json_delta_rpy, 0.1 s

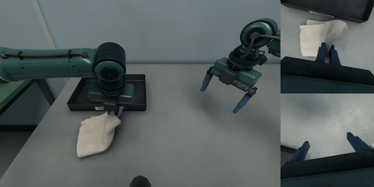R 460 -265 944, 0 9 -100, -82 -57 -5, 110. L 423 89 920, 24 13 -96, 0 -99 -14, 12. Base. Head 0 40. Camera 114 0 1254, 77 0 -64, 0 -100 0

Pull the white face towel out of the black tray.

{"left": {"position": {"x": 1.9, "y": -13.1, "z": -4.7}, "rotation": {"roll": 0.2, "pitch": -0.4, "yaw": 0.0}, "grip": 0.08}}
